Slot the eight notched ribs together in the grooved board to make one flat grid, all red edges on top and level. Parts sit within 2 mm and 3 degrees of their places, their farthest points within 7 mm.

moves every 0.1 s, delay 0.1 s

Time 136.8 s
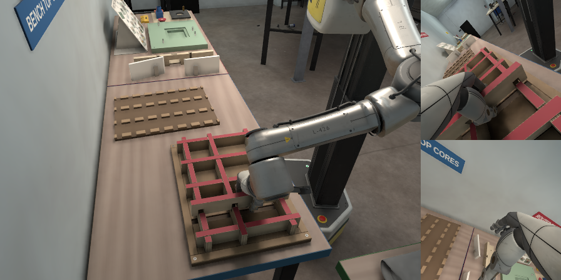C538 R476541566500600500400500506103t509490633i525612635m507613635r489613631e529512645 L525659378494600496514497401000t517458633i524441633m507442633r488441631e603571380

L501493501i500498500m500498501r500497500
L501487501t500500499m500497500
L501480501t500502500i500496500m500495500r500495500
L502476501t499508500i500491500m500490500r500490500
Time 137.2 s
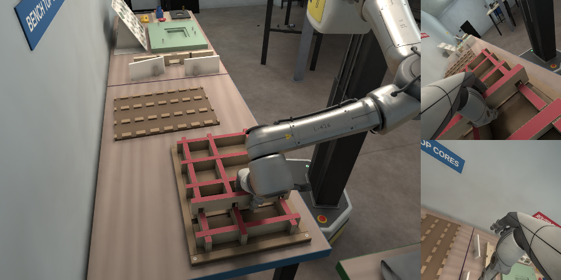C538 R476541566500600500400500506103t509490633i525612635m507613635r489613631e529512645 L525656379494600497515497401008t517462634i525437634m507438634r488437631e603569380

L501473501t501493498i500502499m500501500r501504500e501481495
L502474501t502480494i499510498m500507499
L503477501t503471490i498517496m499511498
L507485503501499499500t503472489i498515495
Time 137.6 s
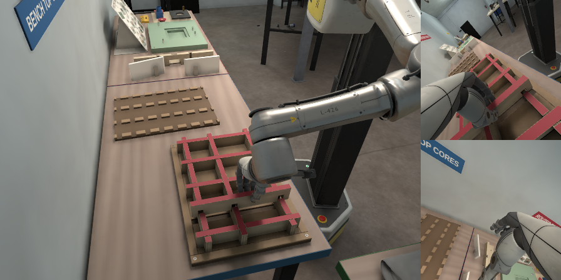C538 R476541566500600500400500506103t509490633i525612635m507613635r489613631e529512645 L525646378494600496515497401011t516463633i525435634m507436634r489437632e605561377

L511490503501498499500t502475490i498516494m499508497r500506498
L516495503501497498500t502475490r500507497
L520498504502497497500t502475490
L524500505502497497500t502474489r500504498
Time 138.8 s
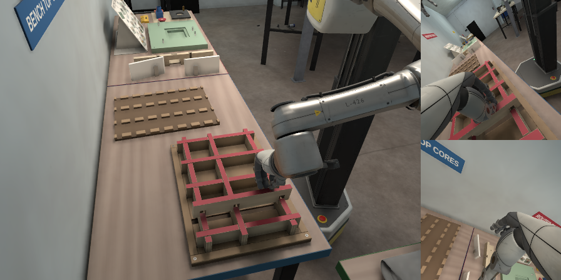C538 R476541566500600500400500506103t509490633i525612635m507613635r489613631e529512645 L537643381500600500521500402000t519449630i525440634m506441633r489443630e614555377

L501499501t501485493r500501500
Lt501485493
Lt501485492r500501500
Lt501485492
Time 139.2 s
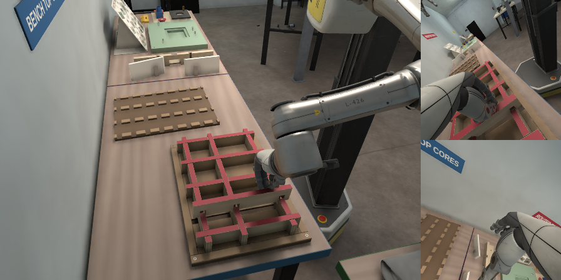C538 R476541566500600500400500506103t509490633i525612635m507613635r489613631e529512645 L537643381500600500521500402000t519449630i525440634m506442634r489445630e614555377

Lt501485492r500501500
L502499500t500488494i498509496m500502498r500499500
L502498500t500502499i499500499m501496500r500492501
L501496500t497517503i501490501m501490501r500491500
L501493501t496521503i501487502m500489502r500487501
L500493501m500491502r500489501
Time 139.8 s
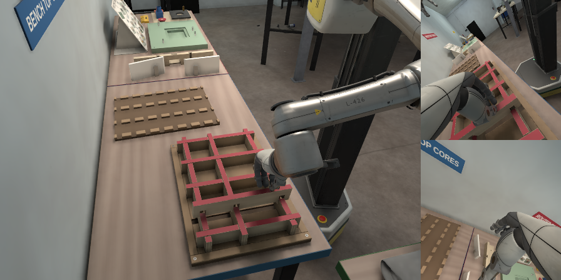C538 R476541566500600500400500506103t509490633i525612635m507613635r489613631e529512645 L537642381500600500521500402007t517459632i525435634m507435634r489437630e614554377

L497493500i500495501m500495501
L492494498500499500500i499499500
L487497496
L484499494500499500500t500500501i499501500
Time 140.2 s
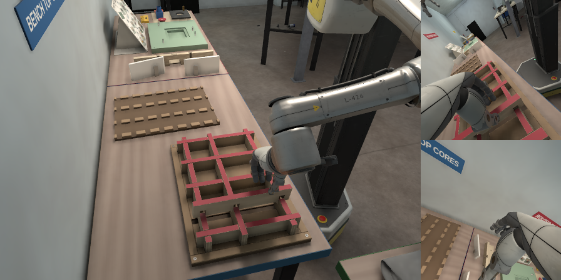C538 R476541566500600500400500506103t509490633i525612635m507613635r489613631e529512645 L535640380500600500522500402027t515471633i525427636m506428636r489428632e613554376

L483498494500499500500
L486498495
L491498497499499500500
L495498499
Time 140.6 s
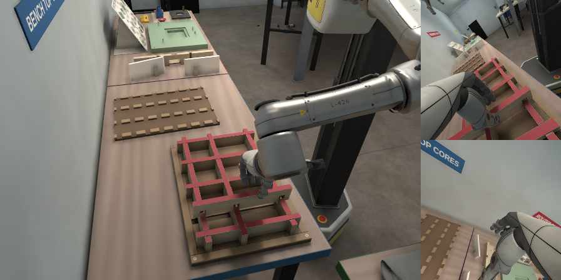C538 R476541566500600500400500506103t509490633i525612635m507613635r489613631e529512645 L528640377500600501523500403027t515471634i524428636m506428636r489427632e607557377

hold
L501499501
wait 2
L501499501
hold
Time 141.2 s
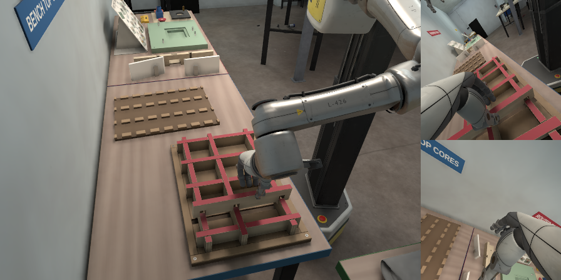C538 R476541566500600500400500506103t509490633i525612635m507613635r489613631e529512645 L527640377500600500523500403027t515471634i524428636m506428636r489427632e606558377

L501500501
L501502501
L501504501t500498500i500501500m500501500r500503500
L501507502500499500500t501493498i500504499m500502499
L501510502t500498500i500502500m500502500r500502500
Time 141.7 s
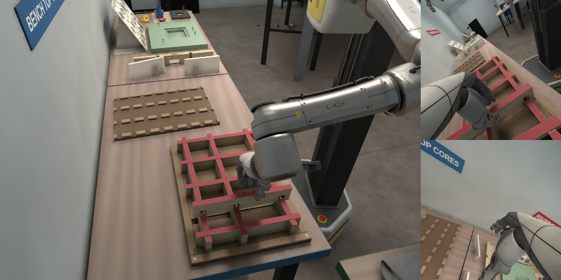C538 R476541566500600500400500506103t509490633i525612635m507613635r489613631e529512645 L527641377500600500523500403026t515471634i524428636m506428636r489428632e605559377

L501510501t500497500i500504500m500504500r500503500
L501508501t500498501i500504500m500504500r500506500
L502505501t501496500i500505500m500505500
L501502501t501496500i500505500m500505500r500506500
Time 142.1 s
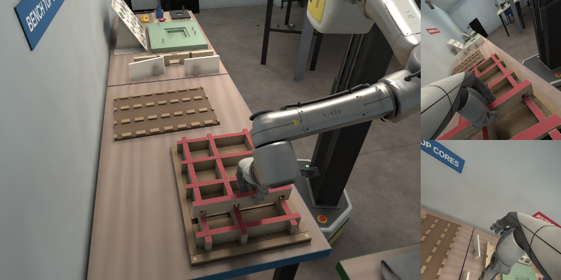C538 R476541566500600500400500506103t509490633i525612635m507613635r489613631e529512645 L527646377500600500524500403016t516466634i525434635m506433635r489434632e605562378

L501501501t501496500i501500500m500505500r500501500
Lt500500499i500502500m500501500r500501499
Lt501492498i499506498m500502499r500503499
Lt501484494i498511496m500504497r500503499
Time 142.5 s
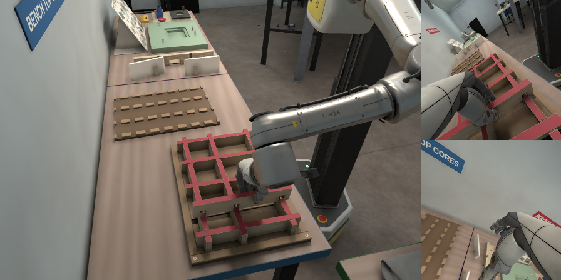C538 R476541566500600500400500506103t509490633i525612635m507613635r489613631e529512645 L526647377500600500524500403013t516464634i525435636m507435636r489436631e605563378

Lt502479493i498513495m500506497r500503499
Lt502480492r500504499
Lt502481493m499506498
L501499501500501501500t502481493
L501499502500502500500t501481493
L500499502500502499500t501481493
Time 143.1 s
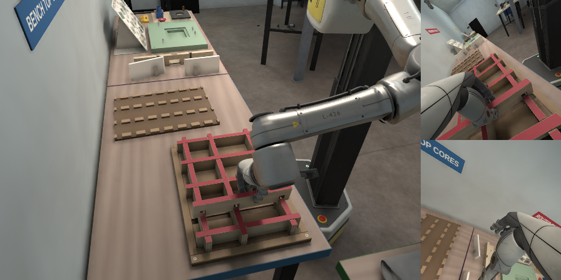C538 R476541566500600500400500506103t509490633i525612635m507613635r489613631e529512645 L526647377500600500524500403010t517462634i525436635m506436635r489437632e605563378

L499499503499502498500t501480493
L498499503499502498500t501480493
L498500503499502497500t501480493
L498500503498502497500t501480493
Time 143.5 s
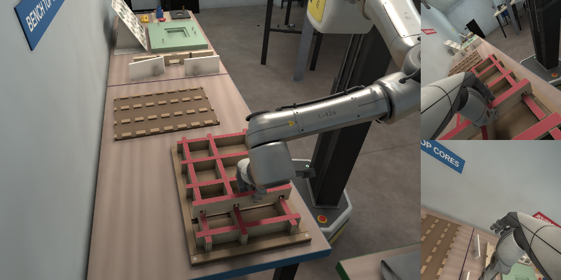C538 R476541566500600500400500506103t509490633i525612635m507613635r489613631e529512645 L526647378502600499520499402010t516462634i525436635m506436635r489438631e603563378

L499500502498501497500t501480493
L499500502t501481493
L499500502500500499500t501481493
Lt501481493
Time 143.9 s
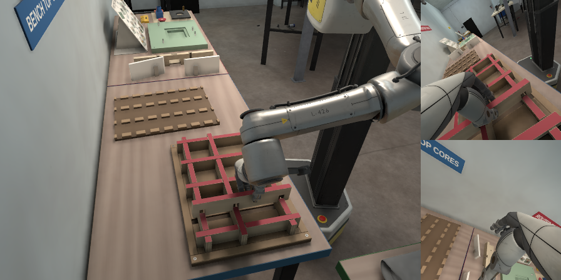C538 R476541566500600500400500506103t509490633i525612635m507613635r489613631e529512645 L526647378506600497519496402010t516462634i525436635m506437635r489438631e600563378

Lt501480493
Lt501480493
Lt501481493
Lt501481493
Lt501480493
L500499501t501480493
Lt501481493e497498500
L501498500t500481493
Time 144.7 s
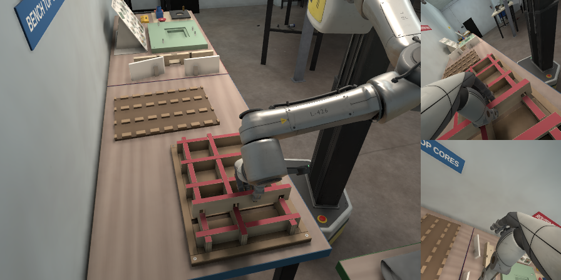C538 R476541566500600500400500506103t509490633i525612635m507613635r489613631e529512645 L526647378507600497519496402010t516462634i525436635m506437635r489438631e600563378

L501497500t500481493
L501496500t500481493i498513495
L501495500t500481493r500503499
L500495501t500481493
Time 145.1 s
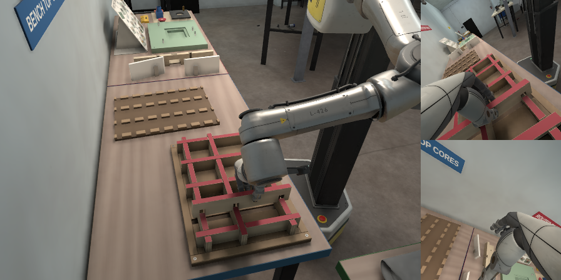C538 R476541566500600500400500506103t509490633i525612635m507613635r489613631e529512645 L526647378507600497518496402010t517462634i524436636m506437635r489438631e600562378

L500495502t500481493
L500495502t500481493
L500495502t500481493
Lt500481493
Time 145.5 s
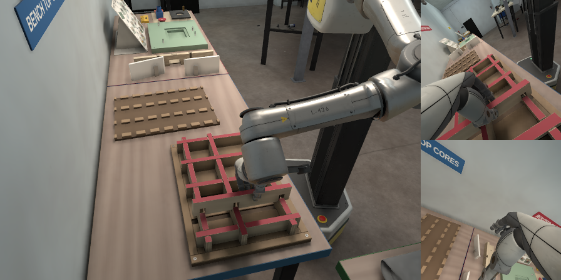C538 R476541566500600500400500506103t509490633i525612635m507613635r489613631e529512645 L526646378507600497519496402010t516462634i524436635m506437635r489438631e600561378

Lt500481493
L500497501t500481493
Lt500481493
Lt499481493
Lt499481493
Lt499481493
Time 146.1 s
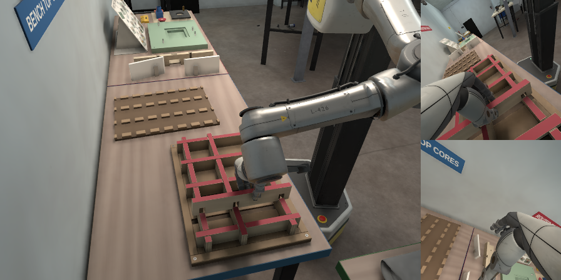C538 R476541566500600500400500506103t509490633i525612635m507613635r489613631e529512645 L526646378507600497519496402010t516462634i524436635m506437635r489438631e600561377

L501497502t499481493
L501498503t499481493
L500498504t499481493
Lt499481493
Lt499480493i499512496
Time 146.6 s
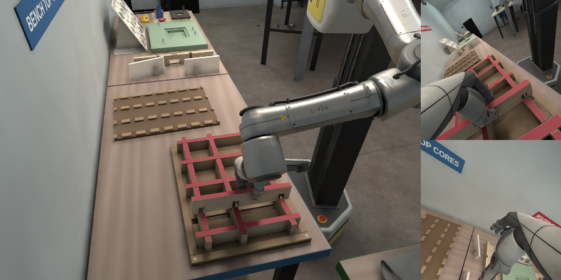C538 R476541566500600500400500506103t509490633i525612635m507613635r489613631e529512645 L526646379507600497518496402010t516463634i524436635m506437635r489438632e600561377

Lt499480493
Lt499480493
Lt499480493
Lt499480493
Lt499480493
Lt498480493
L501498502t498480493
L501499502t498480493
L500499502t498480493
L500500502t498480493
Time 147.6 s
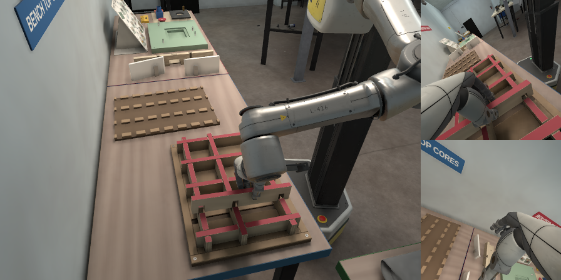C538 R476541566500600500400500506103t509490633i525612635m507613635r489613631e529512645 L526646379507600497518496402010t516463634i524437635m506437635r489438632e600561377

L500500502t498480493
L501501501t498480493
L501502501t498480493i499511496
L500502500t498480493
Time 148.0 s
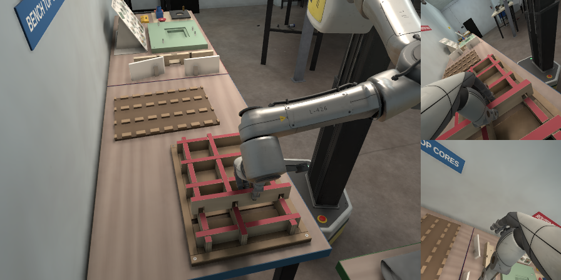C538 R476541566500600500400500506103t509490633i525612635m507613635r489613631e529512645 L526646379507600497519496402010t516463634i524437635m506437635r489438632e600562378

L500503499t498480493
L501504499t498480493
L501504499t498480493
L501505498t498480493m501504498
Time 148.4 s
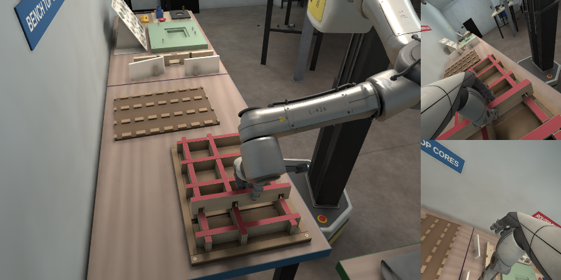C538 R476541566500600500400500506103t509490633i525612635m507613635r489613631e529512645 L525647379507600497518496402010t516463634i525437635m506437635r489438632e599563378

Lt498480493
L501504499t498481493
Lt498481493
Lt498481493
Lt497481493m499505498
Lt497481493
L502502500t497481493
Lt497481493
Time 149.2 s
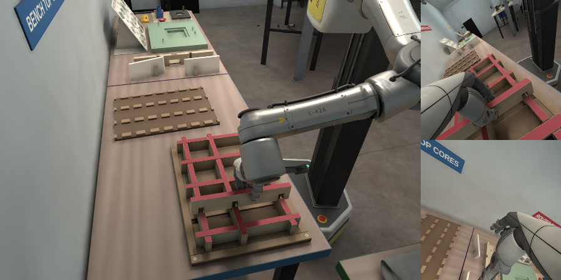C538 R476541566500600500400500506103t509490633i525612635m507613635r489613631e529512645 L525647379507600497518496402010t516462634i525436636m507436635r489437632e599563378

L503502501t497481493
Lt497481493r500504498
L503503501t497481493
L503504501t497481493
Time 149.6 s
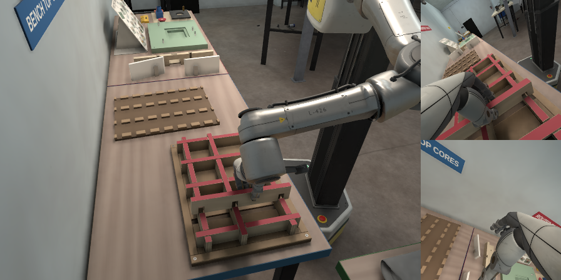C538 R476541566500600500400500506103t509490633i525612635m507613635r489613631e529512645 L525647379506600497518496402010t516462634i525436635m506436635r489437631e600563378

L503505501t497481493r500503499
L502504500t497480493
L502503499t497480493
Lt497481493
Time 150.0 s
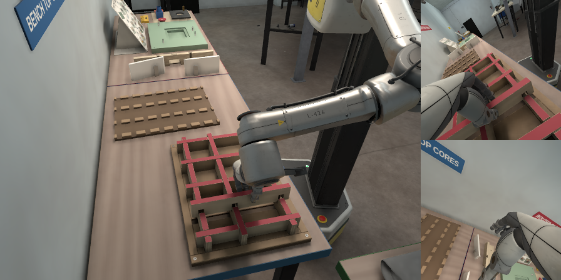C538 R476541566500600500400500506103t509490633i525612635m507613635r489613631e529512645 L525649379507600498518496402010t516462634i525436635m506436635r489437631e599564378

L502501499t497481493
Lt497481493
Lt497481493
Lt497481493r500504498
Lt497481493
